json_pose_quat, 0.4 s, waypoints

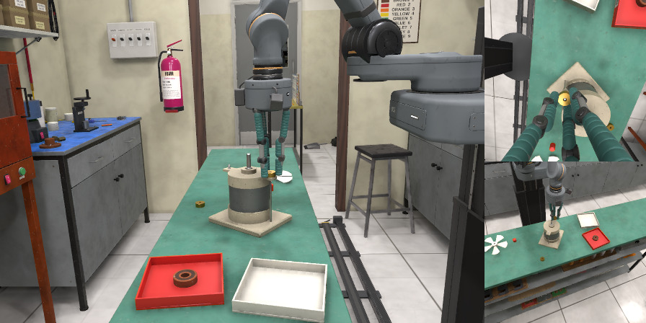R 445 44 1000, -1 0 -100, 61 79 0, 24. Base. Camera 458 898 1232, 5 -97 -24, -100 -5 -3
{"arm": {"position": [0.445, 0.044, 1.000], "rotation": [0.003, -0.322, -0.947, 0.001], "gripper": 0.024}, "base": [0.000, 0.000, 0.000]}

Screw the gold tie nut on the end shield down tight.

{"arm": {"rotation": [0.002, -0.695, -0.719, 0.005], "gripper": 0.019}}
